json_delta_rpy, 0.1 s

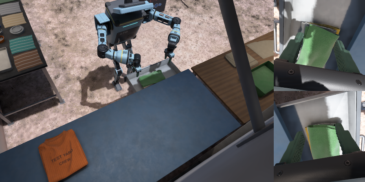R 546 -155 925, 0 0 -100, -100 0 0, 58. L 546 237 925, 1 0 -100, 100 0 1, 58. Base. Camera 1493 -809 2323, -45 33 -83, 51 86 6

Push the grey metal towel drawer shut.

{"right": {"position": {"x": -2.5, "y": -0.2, "z": 0.0}, "rotation": {"roll": 0.0, "pitch": -0.2, "yaw": 0.0}}, "left": {"position": {"x": -4.0, "y": -0.9, "z": -0.4}}}
